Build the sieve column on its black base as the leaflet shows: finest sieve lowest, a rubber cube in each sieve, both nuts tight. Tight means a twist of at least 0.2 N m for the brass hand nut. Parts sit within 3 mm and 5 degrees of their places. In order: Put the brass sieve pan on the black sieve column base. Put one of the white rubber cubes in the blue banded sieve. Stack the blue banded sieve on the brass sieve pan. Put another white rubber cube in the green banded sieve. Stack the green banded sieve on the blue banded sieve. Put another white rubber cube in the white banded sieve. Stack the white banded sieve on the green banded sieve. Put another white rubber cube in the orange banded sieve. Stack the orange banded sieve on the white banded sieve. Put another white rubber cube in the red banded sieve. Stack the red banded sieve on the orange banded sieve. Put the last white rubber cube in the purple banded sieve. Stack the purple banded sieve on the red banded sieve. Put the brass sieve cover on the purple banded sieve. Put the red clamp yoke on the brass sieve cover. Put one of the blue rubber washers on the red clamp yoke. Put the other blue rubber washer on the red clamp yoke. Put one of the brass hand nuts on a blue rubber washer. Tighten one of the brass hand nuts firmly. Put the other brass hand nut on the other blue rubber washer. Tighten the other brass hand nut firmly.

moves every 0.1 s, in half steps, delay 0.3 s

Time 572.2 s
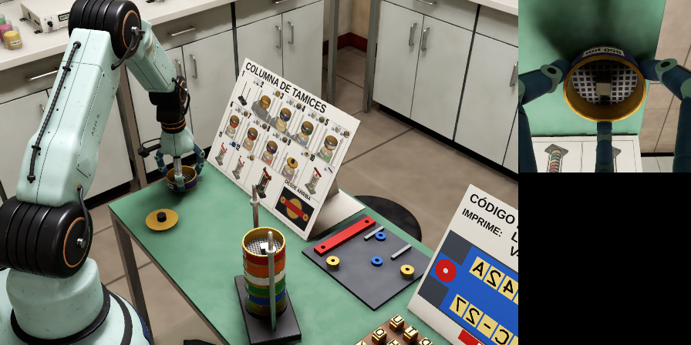C536 R442727552500600500492500600072t500456647i538522647m461522646e429600493

R520444421500508500500
R522456410499510501500
R525460407499510501500
R523462405497510500500
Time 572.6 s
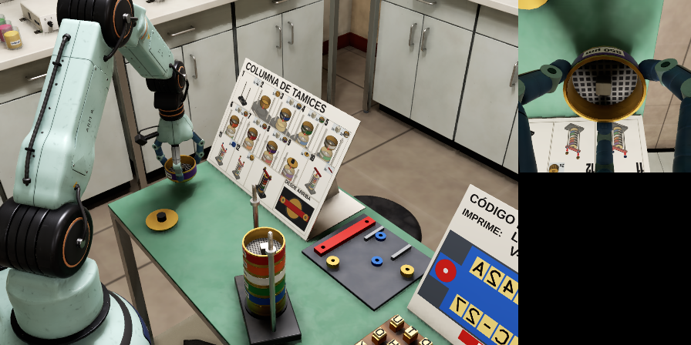C536 R444712543500600501495499600072t500456647i538522647m461522646e429586480

R523462405497510500500
R523464405499510499500
R523464405499510499500
R523466405497510500500
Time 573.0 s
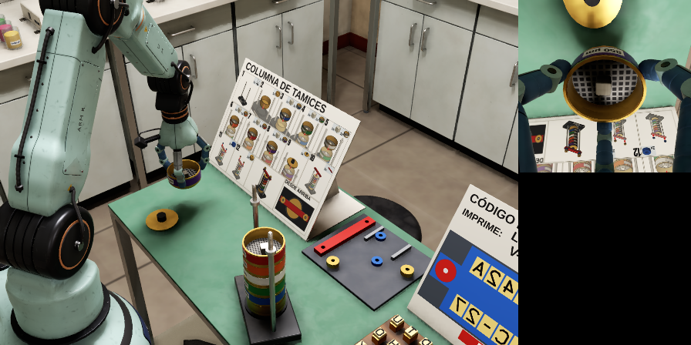C536 R449704526500600501501499600072t500456647i538522647m461522646e429578468

R525466404499510501500
R523466402499508501500
R523466402497508500500
R525466404497510500500
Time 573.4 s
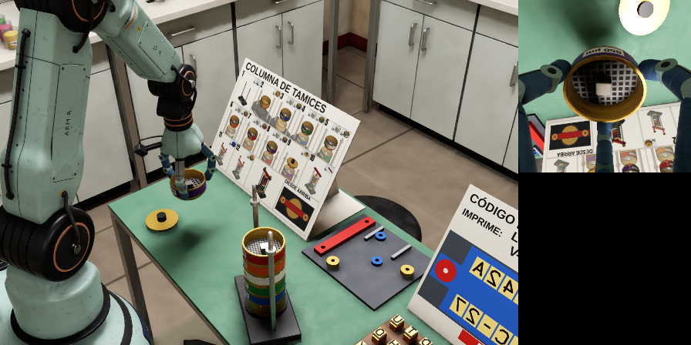C536 R454696505500600501509499600072t500456647i538522647m461522646e427569451

R525466404499510499500
R525466404499510499500
R525464404496510499500
R528464407496510499500
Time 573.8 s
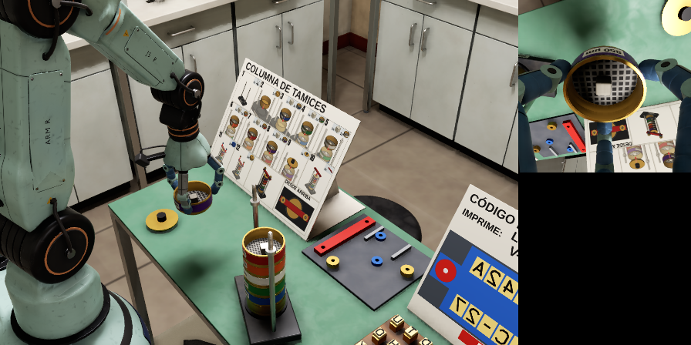C536 R459689484499600501516499599072t500456647i538522647m461522646e422564434

R538466410497510500500
R548468417497508500500
R564474431497508500500
R575480449497508500500
